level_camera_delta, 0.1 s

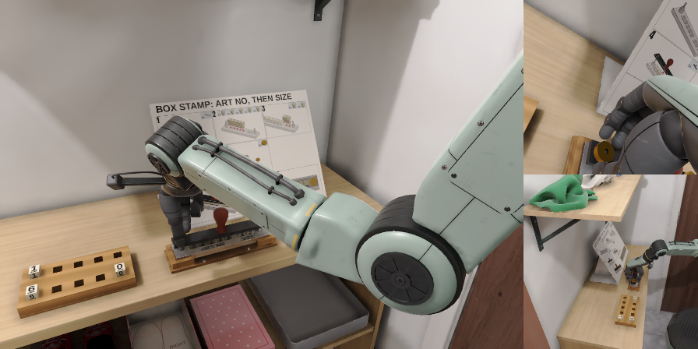R -153 440 611, 1 100 -2, -15 2 99, 29, tips 19 32 149, 31 80 150, 8 80 150, -13 49 79. Camera 508, 1 45 89, 100 -3 0

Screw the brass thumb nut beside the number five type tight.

R500501501500468501501t500500500i500500500m500500500r500500500
